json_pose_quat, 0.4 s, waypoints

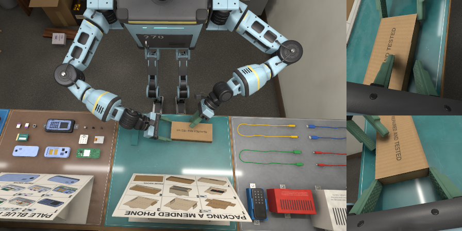R 521 27 18, 6 83 -56, 100 -7 1, 84. L 484 136 32, 46 -60 -66, -81 2 -58, 35. Base. Camera 816 50 932, -38 -1 -93, -1 100 0
{"right": {"position": [0.521, 0.027, 0.018], "rotation": [0.317, -0.644, -0.604, -0.346], "gripper": 0.084}, "left": {"position": [0.484, 0.136, 0.032], "rotation": [0.007, 0.566, -0.714, 0.413], "gripper": 0.035}, "base": [0.000, 0.000, 0.000]}

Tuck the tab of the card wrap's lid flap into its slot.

{"right": {"position": [0.519, 0.028, 0.017], "rotation": [0.320, -0.639, -0.610, -0.342], "gripper": 0.074}, "left": {"position": [0.482, 0.137, 0.038], "rotation": [0.027, 0.559, -0.713, 0.421]}}
